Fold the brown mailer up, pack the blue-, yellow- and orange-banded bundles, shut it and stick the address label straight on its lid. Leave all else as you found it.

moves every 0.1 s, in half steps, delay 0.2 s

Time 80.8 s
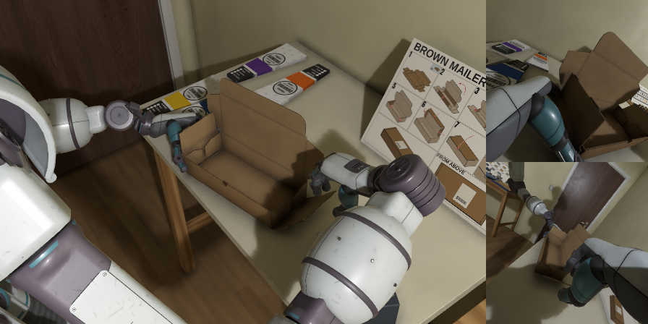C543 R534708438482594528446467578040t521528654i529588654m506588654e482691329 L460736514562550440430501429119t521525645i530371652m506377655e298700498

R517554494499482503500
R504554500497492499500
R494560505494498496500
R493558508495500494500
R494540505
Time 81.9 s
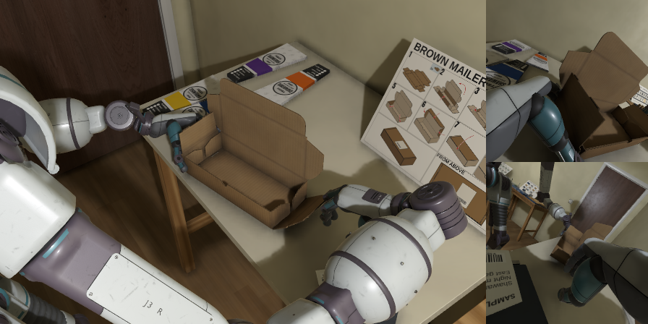C543 R539727436475594524432465565040t521528654i529588654m506588654e488689341 L460736514562550440430501429119t521525645i530371652m506377655e298700498

R498498501
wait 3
R480498518502500504500t500499499i501501500m500501500
R460492537506500508500
R452486547510500511500t500499500
R455480544513500514500m500501500
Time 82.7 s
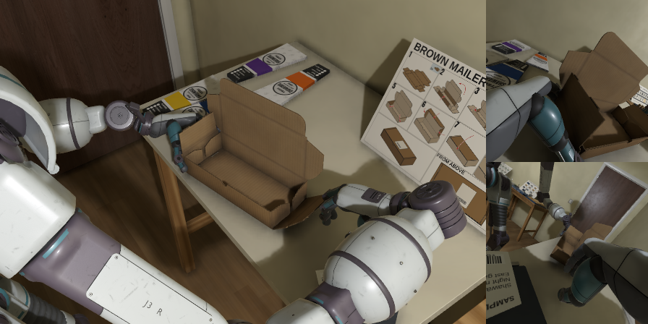C543 R538727437474594525432465565040t521528653i529588654m506588654e488690341 L460736514562550440430501429119t521525645i530371652m506377655e298700498

R458474542513500514500 Li501504501
R457474540512500512500
R458476542508500507500
R454484542m500501501
R459490540500500500500
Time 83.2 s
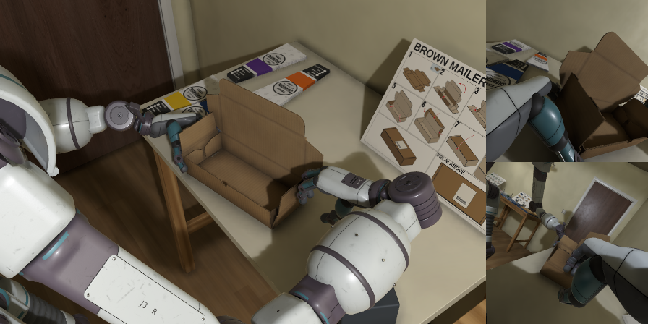C543 R526721449465588533437452560042t521527653i530589654m506589654e483695345 L460736514562550440430501429119t521525645i531372652m506377655e298700498

R465494534496500497500
R468500531492500493500
R471506527488500488500
R473512526486500485500m500502500
R474516524484500481500i499503501
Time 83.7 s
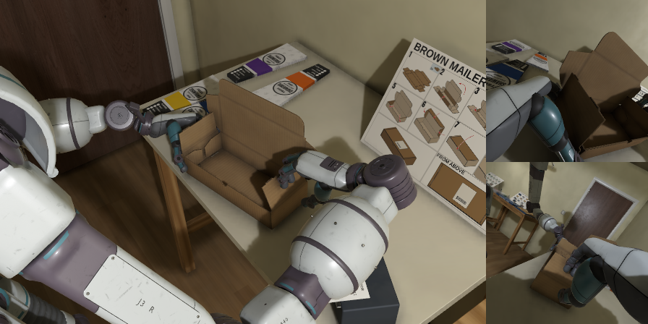C543 R516719458466589532436453561041t521527653i530588654m506588655e480698348 L460736515562550439430501429119t521525645i531372652m506377655e298700498

R477520522482500480500
R482524518482500480500i499503501
R486526513482500480500
R491528509482502480500i500501500
R496516506i501500500
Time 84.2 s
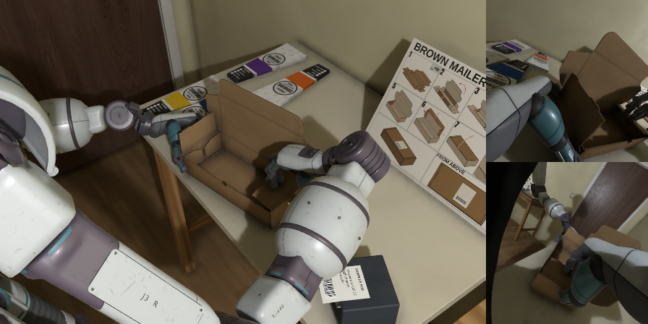C543 R511723463481596518430473566042t521527653i529589655m506589654e481697350 L460736515562550439430501429119t520525645i531372652m506377655e298700498

R499506503496500495500i501499500 Lt499493502i499503501
hold
hold
R500502500m500500501
Rt501502500i500497500
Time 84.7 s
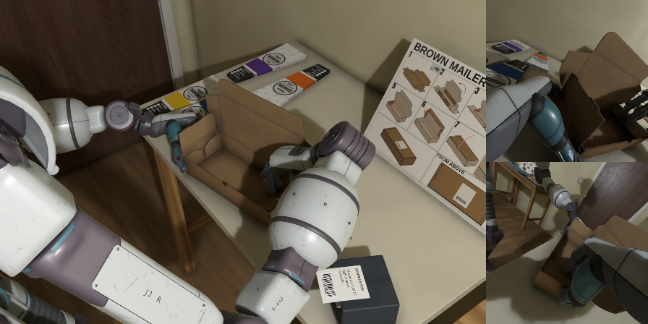C543 R510727464490599510428486568043t521527653i530589655m506590654e482696350 L460736515562550440430501429119t521525645i531371652m506377655e298700498

R498508501496500495500t501505500i500494500m500496500
R498516501490500489500t500506500i500493500m500494500
R497520504487500486500t500505500i500493500
R499520503487500486500t500503499i500497499m500499499
R499520503488500488500t501505498i500497498m500500499
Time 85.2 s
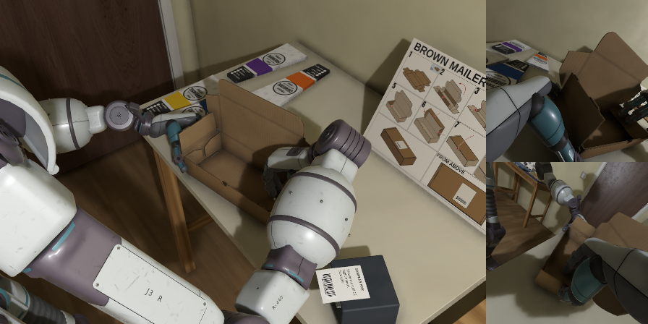C543 R510728464494600506428492569034t521531654i530584655m506587655e482696351 L460736515562550440430501429119t521525645i531371652m506377655e298700498

R500522500488500488500t501508498i500496499m500498499
R502522499490500489500
R504518498494500492500
R503514496t500506499i500497500
R503510496498500496500t500506499m500499500
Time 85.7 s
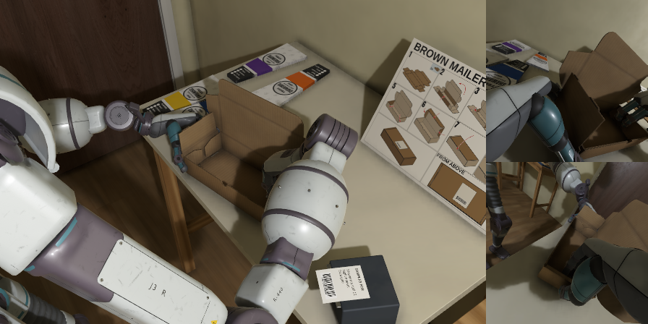C543 R510733464504600496428506569026t522535652i530578654m506583654e484695352 L460736515562550440430501429119t521525645i531371652m506377655e298700498

R503510496t500506499i500497499
R504508498t500507499i500496499m500498500
R505510497498500501500t500508499i500495499
Ri499494499m500498500
R505508496500500500500t500508498i499493498
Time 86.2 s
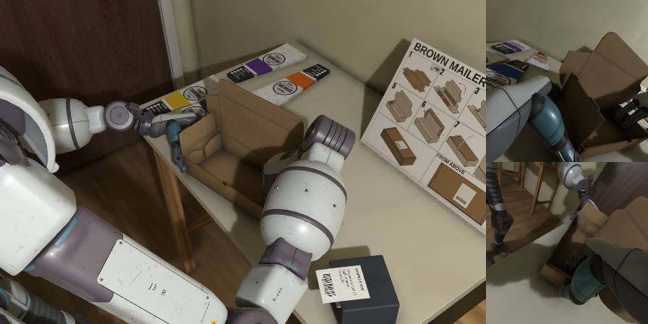C543 R511734463506600495428508569022t522538652i530578654m506581654e484695352 L460736514562550440430501429119t521525645i531371652m506377655e298700498

R505508496503500501500t500509498i499492498
R506508495504500505500t501510497i500491497m500498499
R507506497505500506500
R507506497506500508500t501511497i500489497m500497499
R505504496508500507500
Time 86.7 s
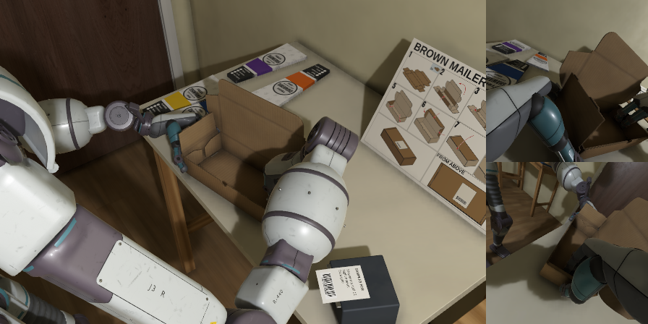C543 R511734463503600497428505569020t521539652i530579654m506580654e484695351 L460736514562550440430501429119t521525645i531371652m506377655e298700498

R505504496509500509500t501512497i500487497m500496499
R505504496509500509500t501513496i500486496
R505504497509500509500t501514496i499485496m500495499
R505502496508500507500t501515496i499484495m500495498
R503502496508500507500t501516496i499483495
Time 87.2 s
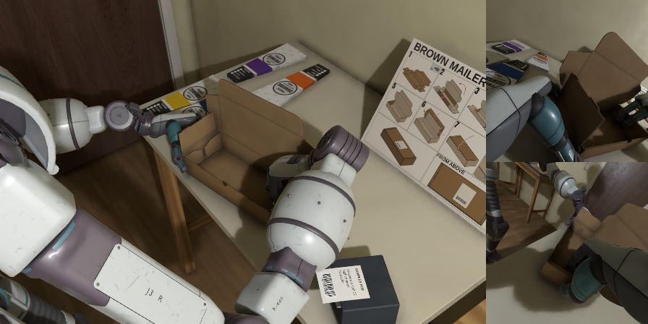C543 R511734463497600503428496569018t522541652i530578655m506579653e483696350 L460736514562550440430501429119t521525645i531371652m506377655e298700498

R504502498507500510500t502517495i500482494m500494498
R504502498507500510500
R504500498509500509500t502518494i500481493m501493498
R501500497509500509500t502519494i499482493
R500500500509498509500
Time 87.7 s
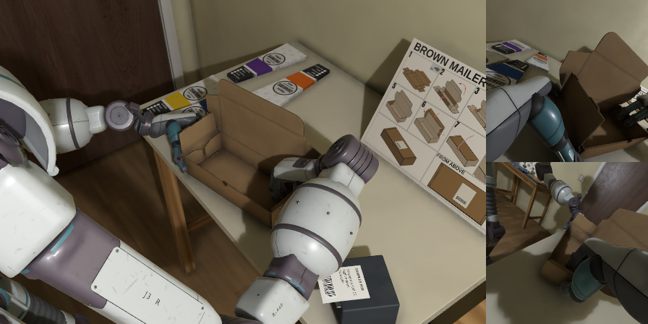C543 R512734462490599509429486569014t521543651i530576655m505577653e481697349 L460736514562550440430501429119t521525645i531371652m506377655e298700498

R500498500509498509500i499487495m500497499
R500498500509500509500t502516495
R498498501506500508500i500487495m500497499
Rt502516495i500486495
hold
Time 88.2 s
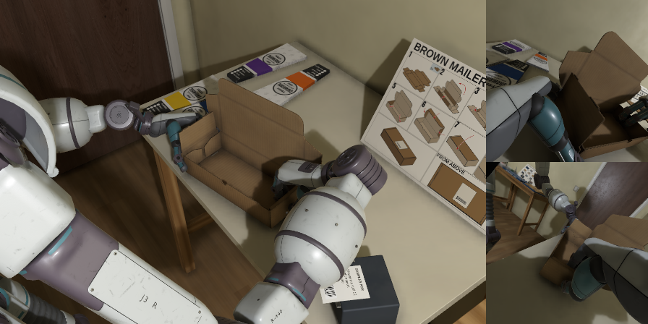C543 R512733462482597517430475567005t521547651i529571653m506573652e480698348 L460736515562550439430500429119t521525645i530371652m506377655e298700498

R499500503
hold
R497500504498500496500
R495502504490500489500
R494504505485500483500
R495506507482498480500
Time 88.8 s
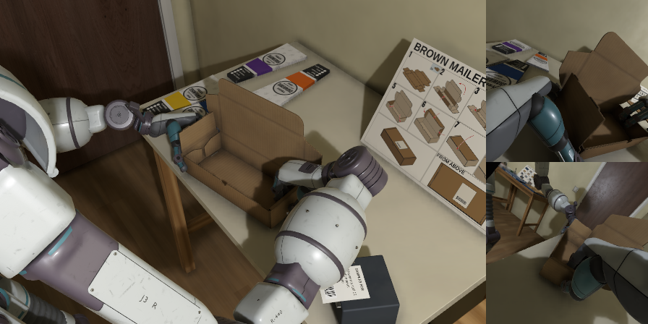C543 R512734462483597516430476568005t521547651i530571654m506572652e480698348 L460736515562550439430500429119t521525645i530371652m506377655e298700498

R495510507479498479500
R495512507479500479500
R495514504482500482500
R497514504490500489500
hold
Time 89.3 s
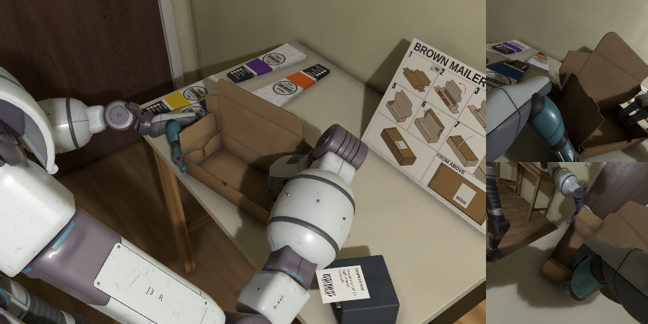C543 R512734462500600500428500569004t522546651i530570653m506571652e483695350 L460736515562550440430501429119t520525645i530371652m506377655e298700498

hold
R500512500t502519493 L503500501t499493503i500502501m500512501
R501508502 L502500504t500498502i500501501m500505501
R503506501 L499496507t500500499i500501500m500499500
R503504501 L494494512t500500499i500501500
L480486523t500500499i500500499
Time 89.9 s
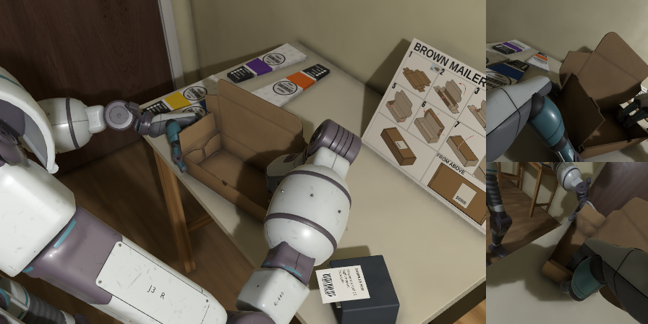C543 R512734462503600497428504569004t522546652i530570653m506571651e484694350 L460736515562550440430501429119t520525645i531369652m506376655e298700498

L461480534t502501499i500499499m499500500
L445474546t499503498i500498498m500498500
L437472550t499505497i500496497m500496500
L456480534t499502499i500495498m500495499
L484494512t500499501i500494499m500492497
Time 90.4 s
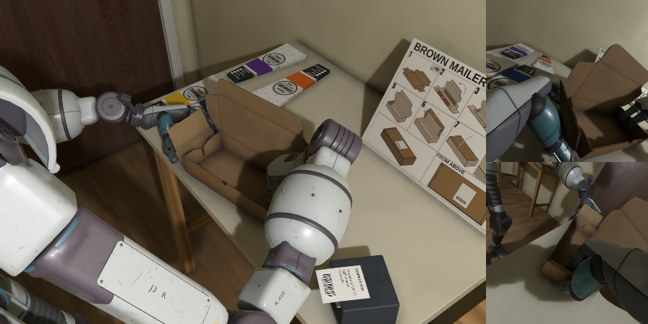C543 R512734462503600497428504569005t522546652i530570653m506571652e484694350 L453732521562550440430500429119t522527643i531369650m506374655e292694503

Lt502497502i499495499m500490495
Lt502497502i499497499m500490494
Lt501497502i499498499
L485492511501504502500i500502502m500507504
L462474532506508504500t499495503i500506504m500512506
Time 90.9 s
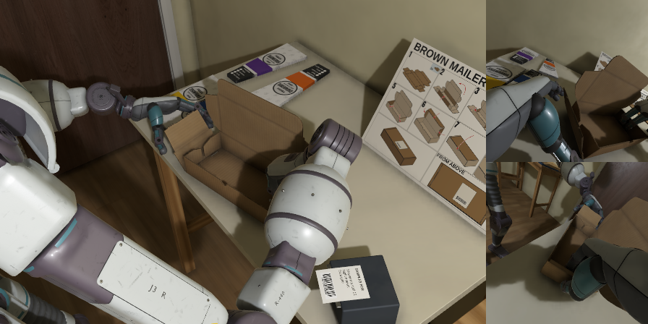C543 R512734462503600497428504569005t522546652i530570653m506571652e484694350 L447729525562550439430500429119t522527644i530361648m506362650e287689506

L443460547511514504500t499492505i500510506m500512505
L437458550513516505500t500490506i500511505m500510501
L444464545512518503500t500489505i500511503m500509500
L452470539514520502500t500489504i500511502m500510500
L466478530516524501500t500489503i500508501m500511501
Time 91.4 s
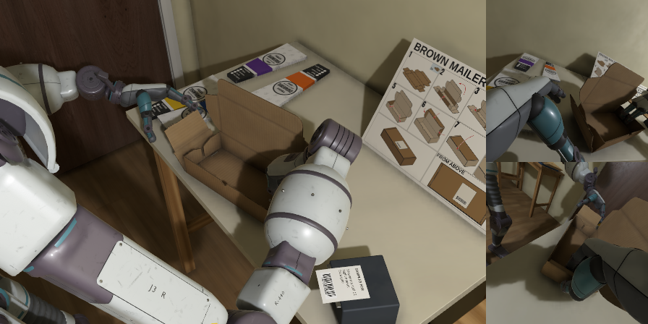C543 R512734462503600497428504569005t522546652i530570653m506571652e484694350 L437723533556556438424503434119t521519649i530369653m506373654e281680512

L478486524519526502500i500508500m500511500
L486494518520526499500t500495500i500509500m500511500
L493496512523528498500t500494500i500510500m500511500
L495500507525532497500t500492500i500510500m500511500
L496500506529534495500t500490500i500511500m500511500
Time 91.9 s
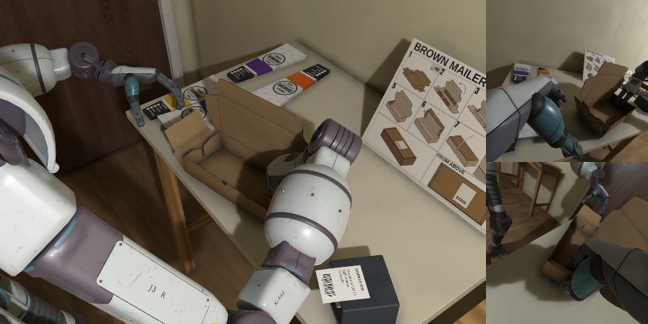C543 R512734462503600497428504569005t522546652i530570653m506571652e484694350 L428718540543566438413511452097t521505654i530385655m506390654e279675516

L496504506530538492500t500489500i500511500m500511500
L499506507531540492500t500490500i500511500m500505500
L500508504534544488500t500490500i500511500m500505500
L500510504536546487500t500490500i500505500m500504500
L502512504536546487500t500490500i500505500
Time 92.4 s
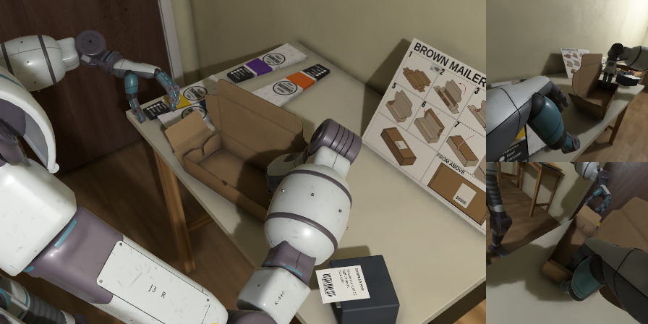C543 R512734462503600497428504569005t522546652i530570653m506571652e484694350 L426719542528579445404524485067t521491654i530402655m506406655e286676520

L504514503536546487500t500489500
L504518503536546487500t500498500i500504500m500502500
L504522503536546487500t501491499i500508499m500504499
L504524500535546485500t500499500i501500500m499500500
L504526500535546485500t500497500i500498500m500499500
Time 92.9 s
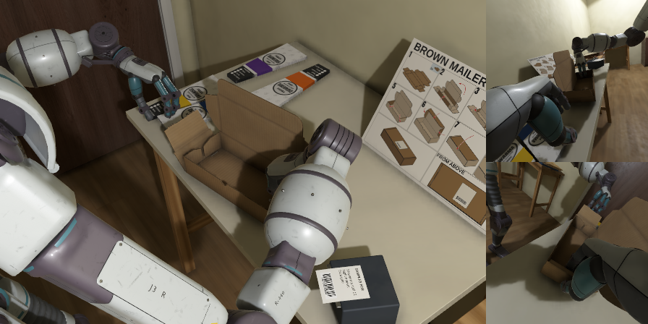C543 R512734462503600497428504569005t522546652i530570653m506571652e484694350 L426723544520591463411532532046t521477654i529410655m506410655e295679524

L503522501528536489500
L503512501515520495500i500498500m500499500
hold
hold
hold
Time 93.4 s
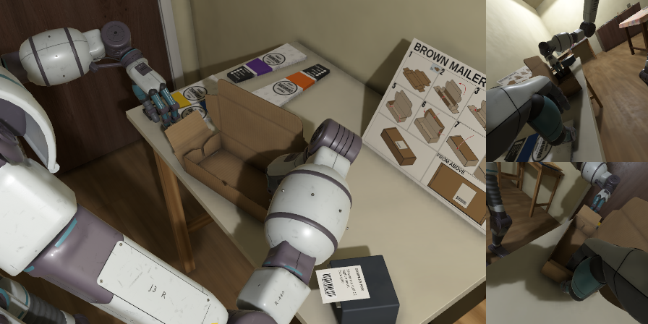C543 R512734462503600497428504569005t522546652i530570653m506571652e484694350 L427728545520596481431528566043t522474653i530410655m506410654e302680527

L534498468492500493500
L565494438484500485500
L575488426480500481500
L563480441482500480500e532538474
L551476453485500483500
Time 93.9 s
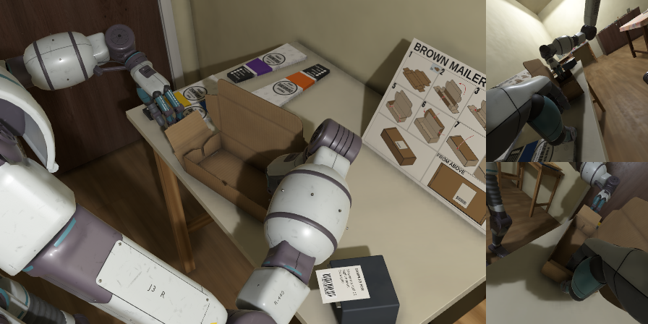C543 R512734462503600497428504569005t522546652i530570653m506571652e484694350 L433728539525594476432535565044t522474653i530410655m506410654e305684524

L545474459488498488500
L545476459492498493500
L544482457
L541490460503500501500
L535494466504500505500
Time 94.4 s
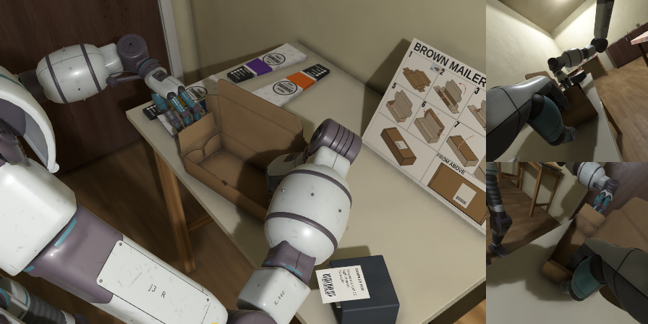C543 R512734462503600497428504569005t522546652i530570653m506571652e484694350 L447722526536587465437550560044t522474653i530410655m506410654e313692519

L531500472508500507500m501498501
L530506470511500510500
L529510473516500515500
L527518474518500518500i500496501
L523520478518500520500i500496501
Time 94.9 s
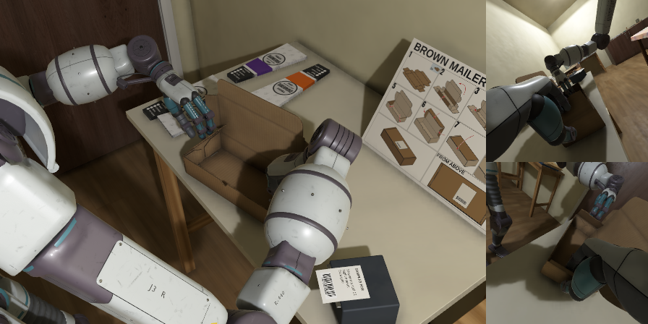C543 R512734462503600497428504569005t522546652i530570653m506571652e484694350 L455721518532590470435544562042t522474653i530413654m506410655e319693520

L518526482518500520500
L514526487520500519500i499500500m499498501
L511526490518500520500i500501500
L506516495513500514500m499498500
hold
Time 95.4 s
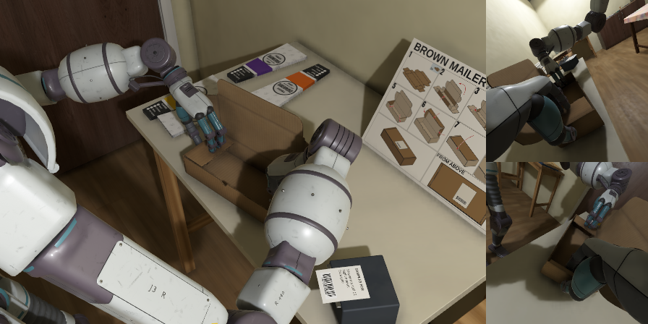C543 R512734462503600497428504569005t522546652i530570653m506571652e484694350 L460726513516598485429522567045t522474653i530408655m506410655e326690525

hold
Lm500501500
hold
Lt500498500i500503500
L502510499504500505500t500495500i500507500m500505500
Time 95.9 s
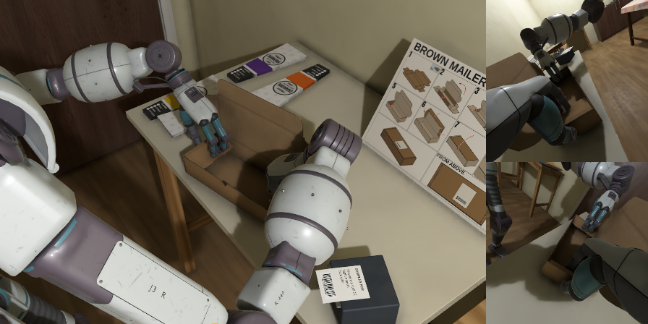C543 R512734462503600497428504569005t522546652i530570653m506571652e484694350 L460728513510599490428514568045t522474653i530409655m505408655e329690526

L502516499510500511500t500495500m500506500
L504520498513500514500t500499500i500502500m500501500
L502522499513500514500t500494499i500504499m500501499
L500524500513500514500
L501522502512500512500t500493498i500504499m500503499
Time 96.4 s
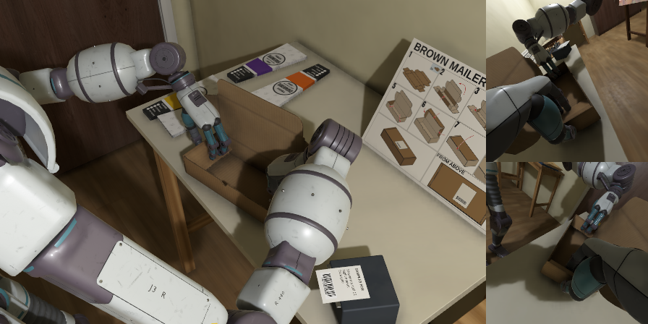C543 R512734462503600497428504569005t522546652i530570653m506571652e484694350 L460731513504600497428505569038t522471654i530415655m505411655e332689527

L501520502509500509500t500495499
L499516503505500506500t500495499i500503500
L498512501504500505500t500495499
L498510501t500494499i500503499m500501500
L498508501t501493499i500504499m500502500
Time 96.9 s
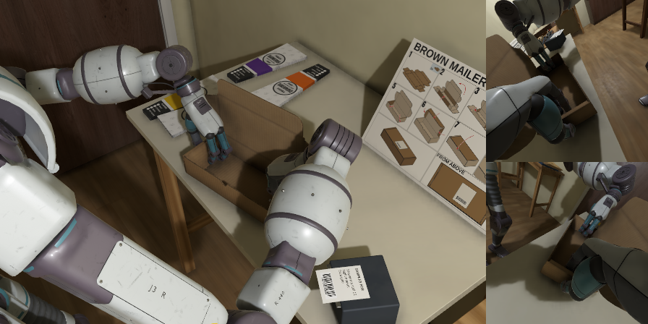C543 R512734462503600497428504569005t522546652i530570653m506571652e484694350 L460735514495600505428494569029t522466652i530419654m505414654e335689528

L499508503501500502500t501493499i500504499m500503500
L499506503t501492499i500504500
Lt501492498i500506499m500503499
L496504502499500498500t501490498i500507499
L497504504496500497500t501489497i500508498m500503499
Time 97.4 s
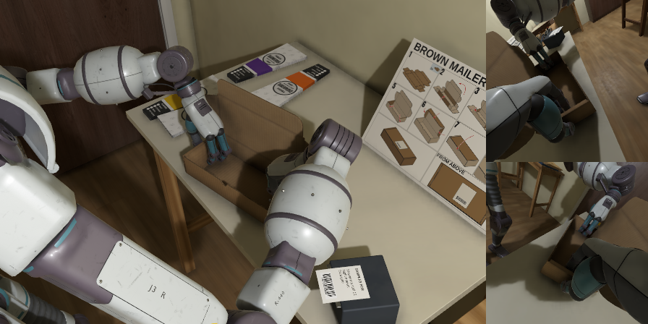C543 R512734462503600497428504569005t522546652i530570653m506571652e484694350 L459736514494600506428492569024t522463652i530420654m506416654e336689528

L497504504496502495500t501489497i499509498
Rt503518493 L497504504495502494500t501488497i499511497m500502500
L497502504492500493500t501488497m500502500
L497502504491500491500t501487497i500512497m500503500
L497502504491500491500t502486496i500513496
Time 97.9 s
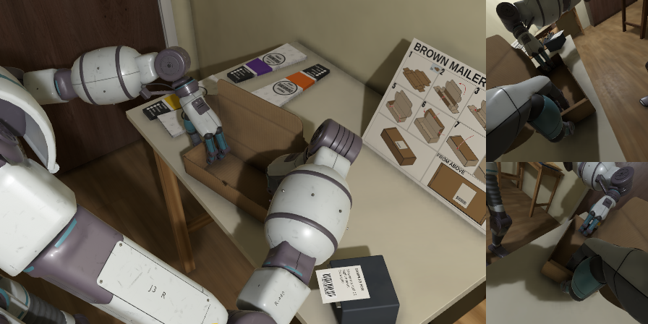C543 R512734462503600497428504569005t522546651i530570653m506571652e484694350 L459736514498600502428497569021t522461652i529420654m506419653e334689528

L499500503491500491500t502485496m501504499
L499500503491500491500t502484496i500515496
L499500503491500491500m500505498
L498500501492500493500t502482495i500516495m500505498
L498500501492500493500t502481494i499517494m500506498
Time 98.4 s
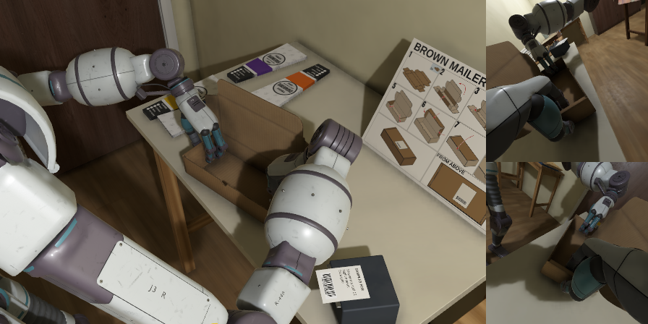C543 R512734462503600497428504569005t522546651i530570653m506571652e484694350 L459736515506600495428507569018t522460652i530422655m506421653e330690527

L499498503491500491500
L499498503491500491500t502480493i499517494m500505498
L500498500491500491500t502480494
L500498500491500491500m500503499
L502498499490500489500
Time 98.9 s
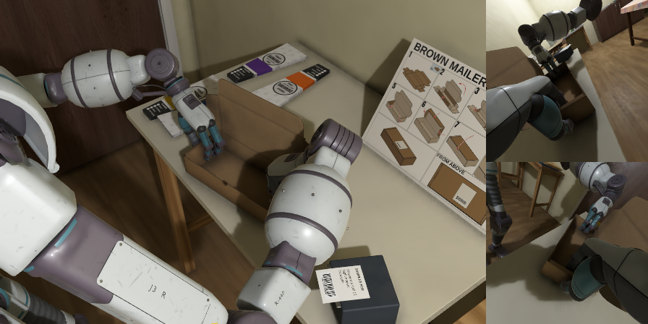C543 R512734462503600497428504569005t522546651i530570653m506571652e484694350 L458735515512599489429517568009t522456651i529427653m506425652e326690525

L501500497491500491500t502483494
L501500497493500495500i500511496m500501500
hold
Lm500502500
hold
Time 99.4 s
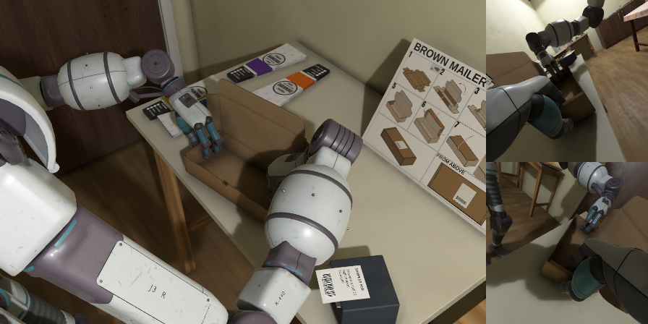C543 R512734462504600497428504569005t522545652i530569653m506571652e484694350 L458735515518597483430525567005t522454651i530429653m506427652e324692523

Lm500502499
L505502496504502503500
L505504493510502511500
L507506492517502516500
L509506491518500520500m500502499
L509508491521500521500
L509510491522500523500
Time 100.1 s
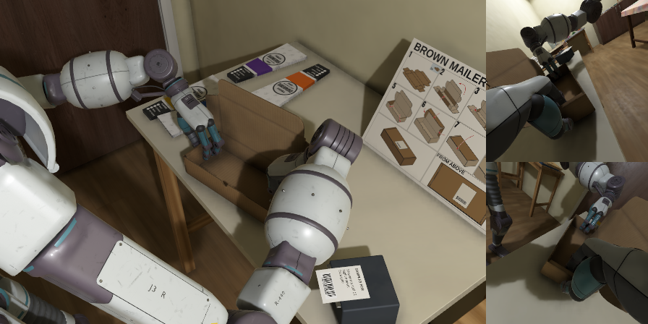C543 R512734462504600497428505569005t522545652i530569653m506571652e484694350 L458736515512599489429517568005t522454651i530429653m506428651e326690525

L507512492518500518500
Li500510497
Li500509497
L503510496501502502500
hold
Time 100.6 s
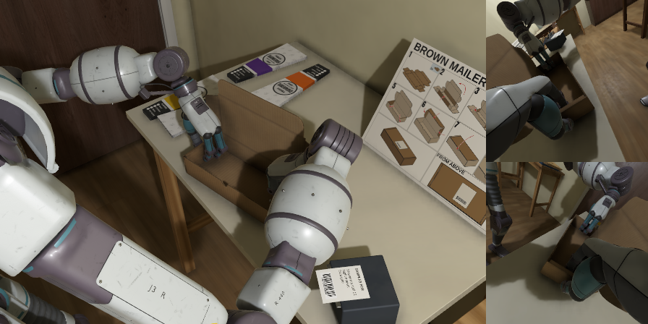C543 R512734462504600497428505569005t522545652i530569653m506571652e484694350 L458736515497600503427496569004t522455651i530431652m506429651e333688528

hold
R498500501 L501504497
R498496501 L503500496
R499494498498500501500 L505498497500502500500
R500494496500504500500 L512498497500504500500
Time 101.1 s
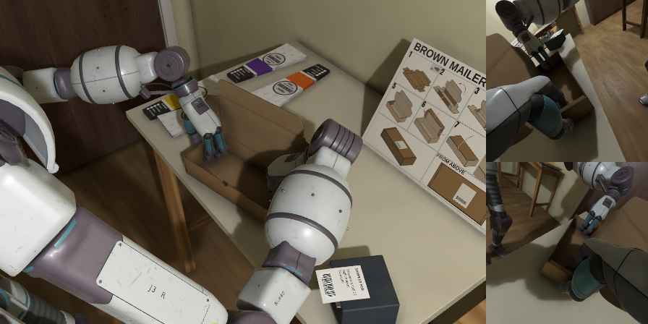C543 R512734462504600497428505569005t522545652i530569653m506571652e484694350 L458736515497600504428495569004t522455651i530431653m506429651e334688529

R500496487500508500500 L520498495500510500500t502480493i499510497m500503499
R500500478500512500500 L528500493500514500500
R501500471500514500500 L534500493500516500500m500504499
R501500471500514500500 L537500493500516500500i500511496
R501500475500512500500 L530500492500514500500
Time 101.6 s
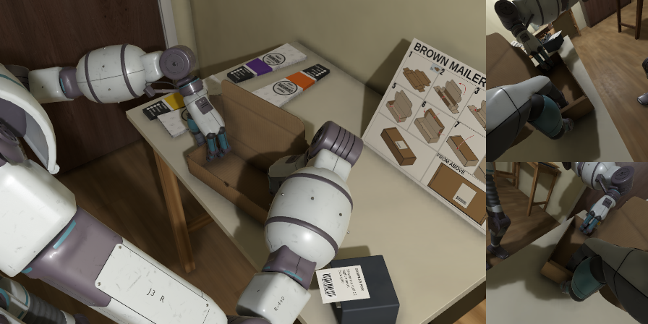C543 R513733459503600496432505573005t522545652i530569653m506571652e484694347 L461736515497600504432495573004t522455652i530431653m506430651e338688529

R498502483500510500500 L522500496500510500500
R498504492 L512504497
L505506497
R498504501
hold
